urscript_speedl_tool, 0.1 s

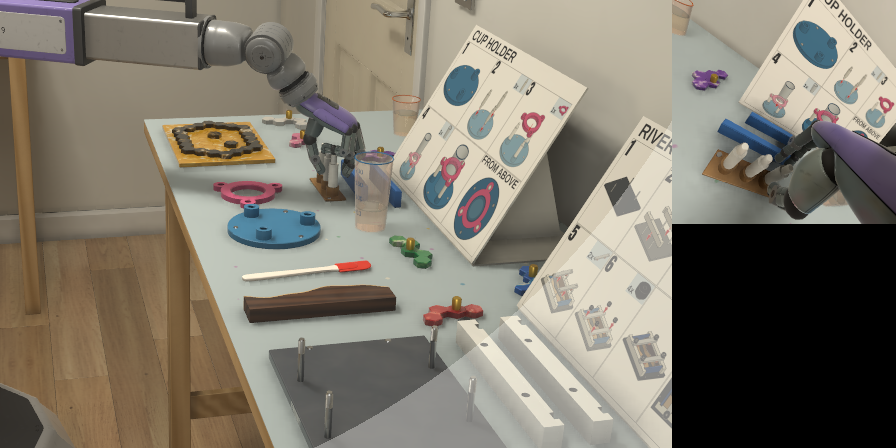R 22 606 1768, 0 100 -1, 100 0 3, 27, tips 15 27 122, 24 68 123, 6 69 123, -9 31 79, -18 32 71. Base. Camera 659, 2 37 93, 100 -4 0

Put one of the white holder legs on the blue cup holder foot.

speedl(in_tool([0.000, 0.000, 0.000, 0.00, 0.00, 0.00]), a=5)
rq_move(187)
set_thumb([0.001, 0.012, -0.002])
set_index([0.000, -0.025, 0.000])
set_middle([0.001, -0.020, -0.003])
set_ring([0.000, 0.000, 0.000])
set_little([0.000, 0.000, 0.000])
set_base([0.000, 0.000, 0.00])
